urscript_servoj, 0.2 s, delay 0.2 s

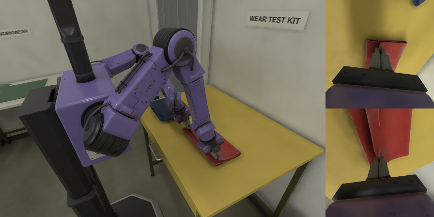R joints 136 -6 4 121 10 10 83, 488 -209 892, 39 -1 -92, 92 0 39, 6. L joints 103 19 55 108 -95 -68 27, 490 38 893, 39 0 -92, 92 0 39, 6. Torso joints 800. Base. Camera 86 -627 1502, 31 79 -53, 91 -40 -8
servoj([2.3656, -0.1053, 0.0704, 2.1034, 0.1714, 0.1665, 1.4426]) # right
rq_move(238) # right
servoj([1.8031, 0.3267, 0.9604, 1.8779, -1.6548, -1.1841, 0.4723]) # left
rq_move(238) # left
set_torso([0.800])
set_base([0.000, 0.000, 0.0000])

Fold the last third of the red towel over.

servoj([2.3551, -0.0939, 0.0757, 2.1202, 0.1520, 0.2186, 1.4295]) # right
rq_move(234) # right
servoj([1.7989, 0.3235, 0.9476, 1.8974, -1.7025, -1.1851, 0.5195]) # left
rq_move(235) # left
set_base([0.000, 0.000, 0.0002])
